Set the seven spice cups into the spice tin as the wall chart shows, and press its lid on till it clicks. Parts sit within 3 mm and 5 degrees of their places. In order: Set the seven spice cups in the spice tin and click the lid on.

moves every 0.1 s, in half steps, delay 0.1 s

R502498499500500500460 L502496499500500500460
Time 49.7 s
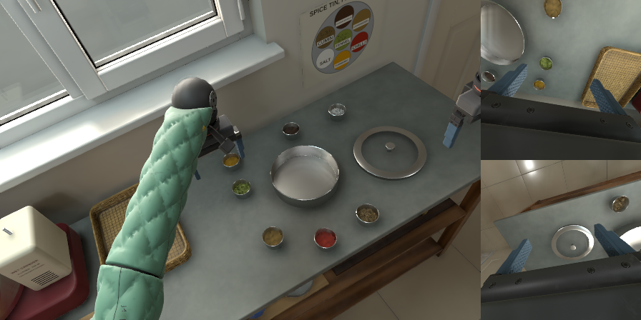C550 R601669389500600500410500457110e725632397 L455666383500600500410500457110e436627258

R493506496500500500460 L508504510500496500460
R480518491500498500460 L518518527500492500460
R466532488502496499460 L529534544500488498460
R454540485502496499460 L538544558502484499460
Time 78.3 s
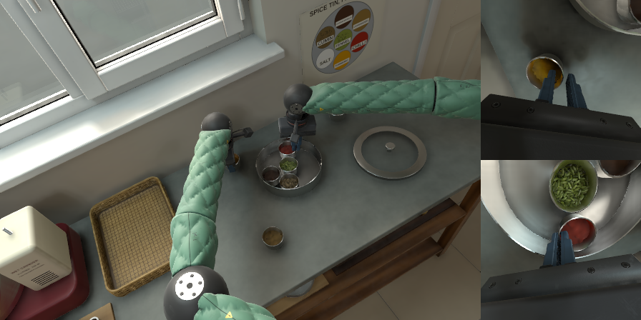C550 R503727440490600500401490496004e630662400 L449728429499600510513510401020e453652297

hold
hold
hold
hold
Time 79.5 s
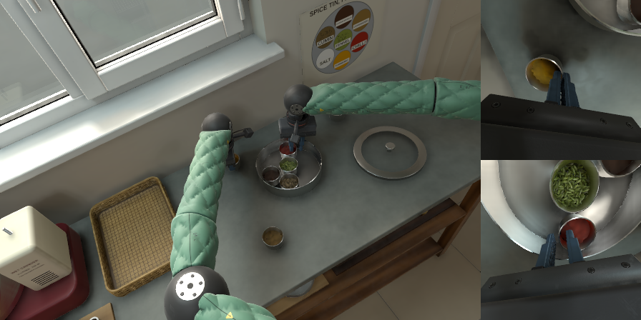C550 R503727440490600500401490496020e630662400 L449728429499600510513510401004e453653297

R513424507 L517430498502502500500
R529430517500498502500 L534426496500506500500
R549454536500496502500 L557442495500510500500
R566482553500496500500 L579466494500512500500
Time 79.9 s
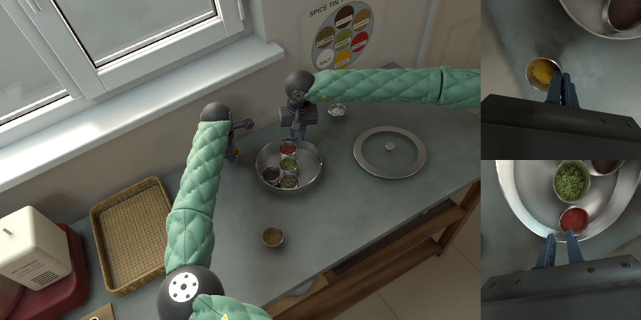C550 R506714442490599500401490496020e633656402 L452716429499599510510510401004e452647296

R574500563500496500500 L590486495500512500500e514496520
R575504565500496500500 L594496494500512500500e516500526
R574504561500494500500 L593498491498512500500
R576502561 L595496490500514500500
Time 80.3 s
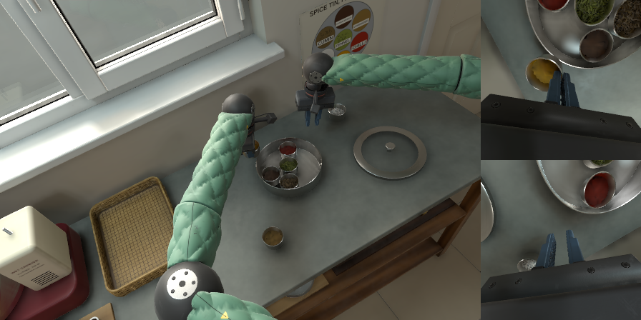C550 R520713455489599499401489492020e644655405 L470712428500599510502510401004e452644296

R574504559500496500500 L594494492500514500500
R576506561500496500500 L596498492500514500500
R571512558500496500500 L590498495500512500500
R565520555500494500500 L584498493500512500500
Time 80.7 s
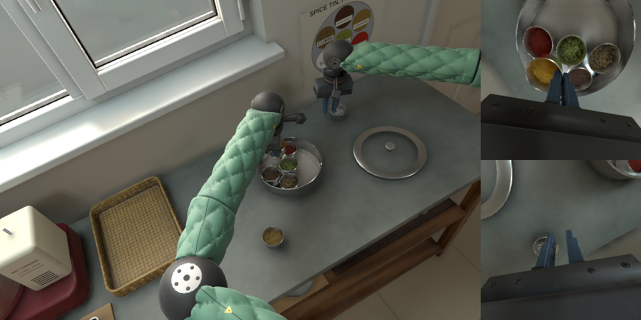C550 R536714469489599499401489489020e654656406 L490712426500599510491510401004e454644299

R553524543 L571498494500512500500
R542522532500496498500 L561498494500514498500
R530518521500496498500 L543498494500512498500
R518512510 L528496494500508500500
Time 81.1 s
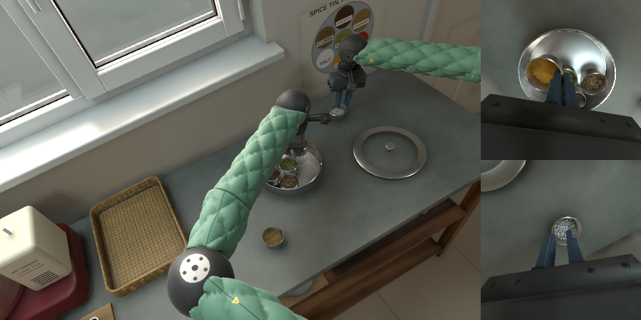C550 R548720479490599498402490485020e659659407 L506712425502599510482510402004e456644302

R509506504502498500500 L515496497500504500500
hold
hold
hold
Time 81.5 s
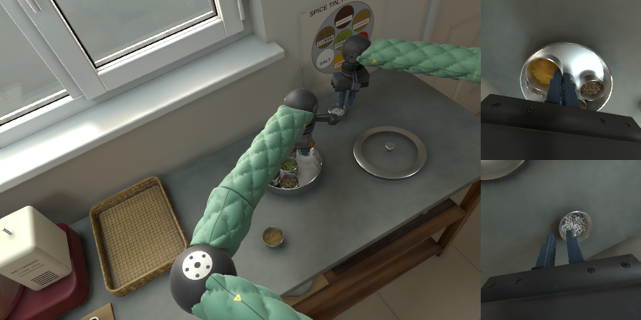C550 R551722481490599499402490484020e661660407 L510712425502599510478510403004e457644303

hold
hold
L500496498
R501496496 L499496498
hold
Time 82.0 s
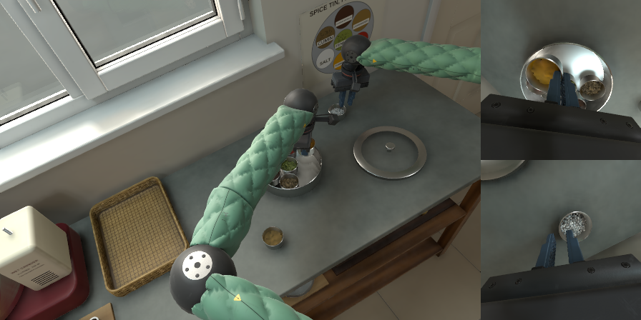C550 R551722481490599499402490484020e660660407 L510712425502599510478510403004e457644303

hold
hold
R500506498 L503522497
R499516498 L503546497
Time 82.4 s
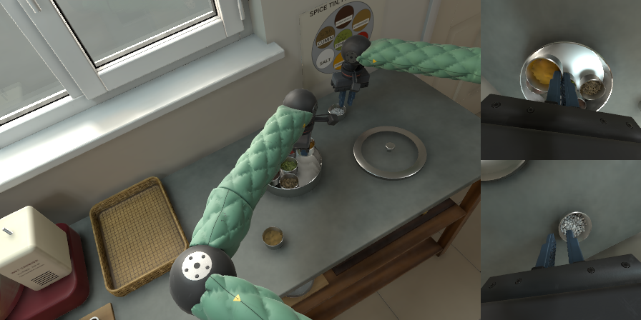C550 R551722481490599499402490484020e661660407 L509713425502599510478510403004e457644303

R499522498 L502556499e514532520
R499518498 L500550500
R501512496 L500534498
R501506496 L503520497
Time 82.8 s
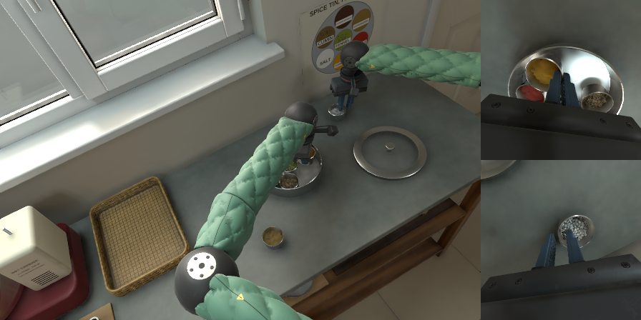C550 R550727480490599499402490484020e660662407 L509725425502599510478510403004e457649304

L503506497
hold
hold
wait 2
R500496498500500500480 L500498498500500500516
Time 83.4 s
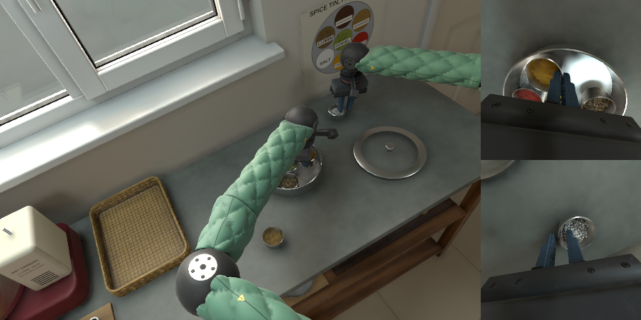C550 R550728480490599499402490484020e659663407 L510727424502599510478510403004e457650304

hold
hold
hold
R503492497 L502490499
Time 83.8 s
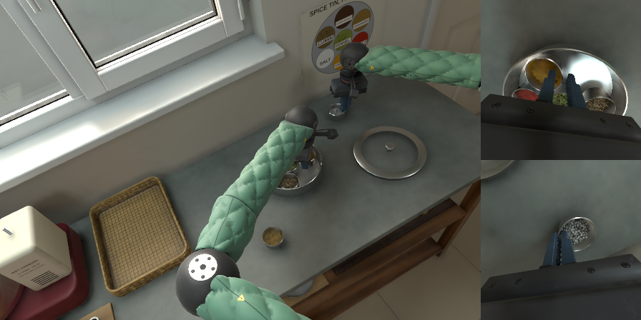C550 R550728480490599499402490484004e659663407 L509727424502599510478510403020e457650304

R503470497 L502464499
R499444494 L499436494
R489426477500494500500 L490434475498502501500
R478428456500486500500 L479448452496502501500
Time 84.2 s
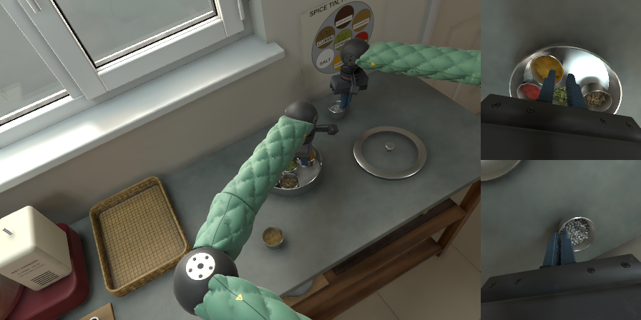C550 R550722480490599499402490484004e660660407 L509720424502599510478510403020e457647303

R462450434500480500500 L469472431494502501500
R452474415500478500500 L461490421492502500500
R446492405498478500500 L458500416491502502500
R448498407498478500500 L458502416493502503500e471500450
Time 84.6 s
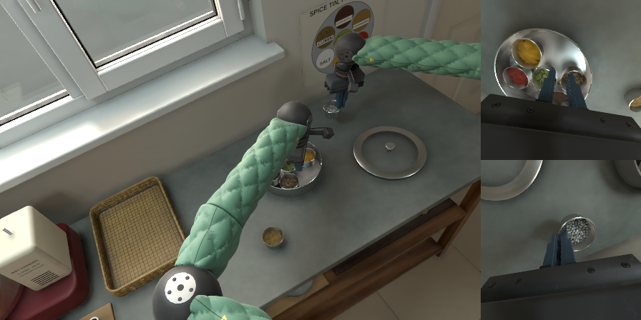C550 R542712467490600498405490471004e660656407 L503714411502600506476506403020e450644292

R450500408500478500500 L460502417493502503500
R451498404500478502500 L461500415491502502500
R451498404498478501500 L463502413491502502500
R452498408498478500500 L463504415491502502500
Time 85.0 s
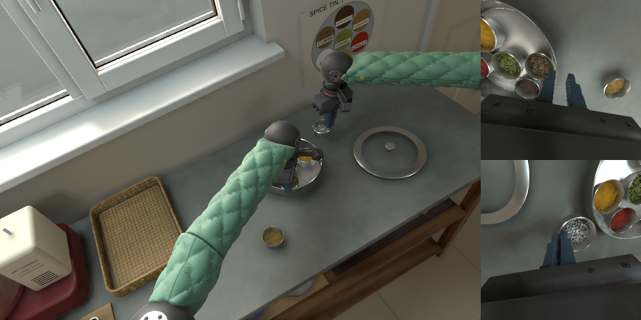C550 R531712447491600496411490456004e656656407 L494715393500600501475501403020e442643278

R453498411500476500500 L463512421491502502500
R458498418500478500500 L467518431491502502500
R466498434500478500500 L477520443491502502500
R475498449500478502500 L483518457491502502500e496506489
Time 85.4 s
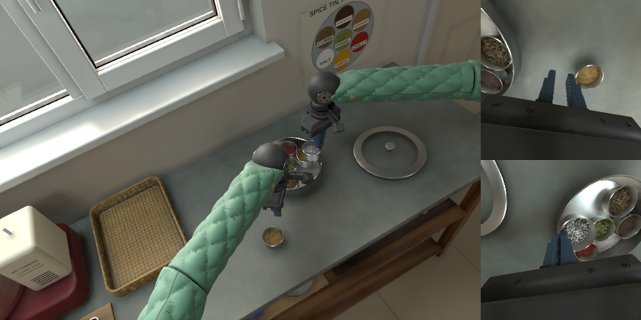C550 R520712427492600494420490441004e649657405 L485718376498600495473495404020e436644264

R482496463500482502500 L490514471494502501500
R491496477500488500500 L494508482496502501500
R496496489498494500500
hold
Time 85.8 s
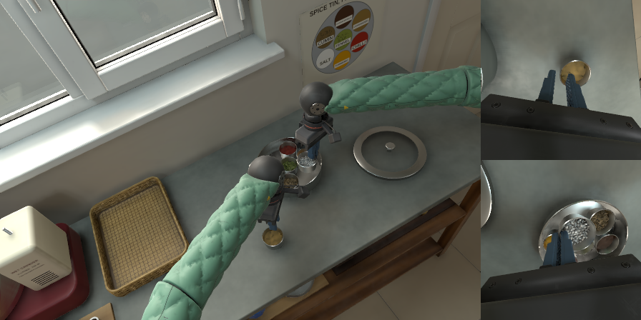C550 R515713419493600493428490431004e645657405 L482722369497600491472490405020e435644259

R502496499 L502496499
hold
hold
hold
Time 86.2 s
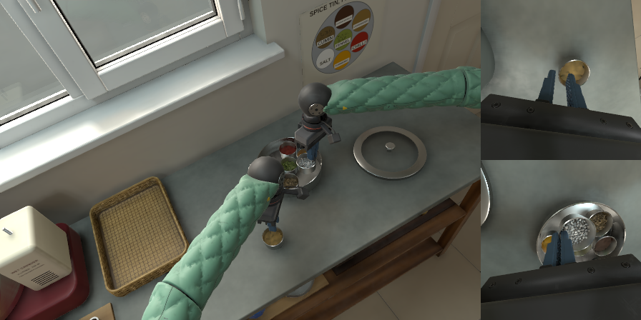C550 R514713419493599492429490430004e644657405 L482722369497599490471490405020e435644259

R504496499
R506496501 L504496501
hold
hold
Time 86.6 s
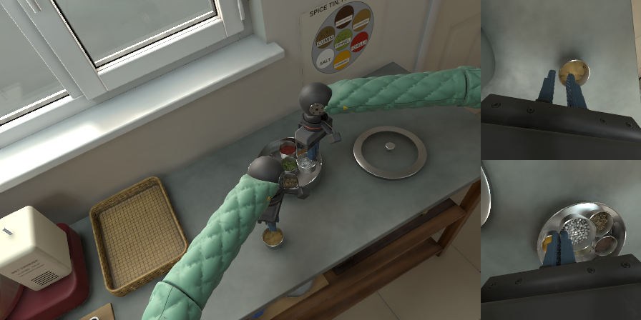C550 R515713419493599493429490430004e645657405 L482722369497599490471490405020e435644259

hold
R502520499 L503508497
R502544499 L503518497
R502556499 L503520497
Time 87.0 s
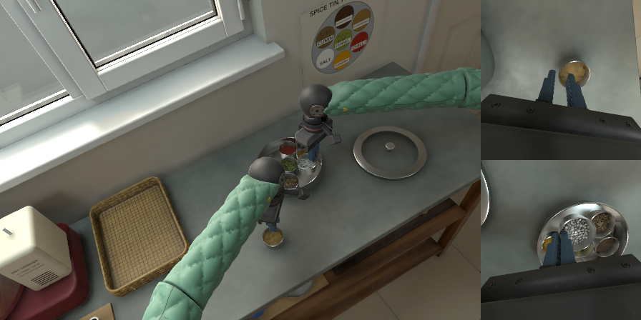C550 R515716419493599492429490431004e645658405 L482723369497599490471490405020e435644259

R502550499 L502518499
R503536497 L502514499
R503520497501498502500 L502508499
R502506499
